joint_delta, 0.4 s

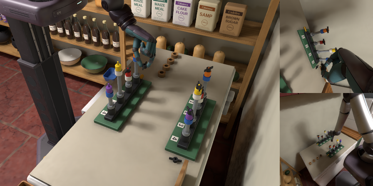R joints 0 40 0 123 16 -32 -50, 538 -43 247, 23 -47 -85, 93 38 4, 4, tips 15 33 124, 16 60 125, 7 44 63, -10 43 56, -22 42 51. Torso joints 932. Base. Camera 870 -681 739, -36 66 -66, 88 48 0

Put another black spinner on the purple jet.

R574487467601500421555496t499503499i501494498m500501500r500500500l500500500 B500500500
